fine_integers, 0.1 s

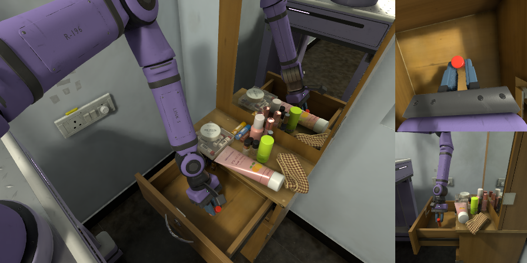R 647 -148 614, -1 -49 -87, -100 1 1, 18. Camera 396 -351 1316, 48 49 -73, 69 -73 -3
64737,-14787,61430,19260,-19429,4936,1835

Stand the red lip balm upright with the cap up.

64685,-14945,61185,18336,-18465,6148,1141
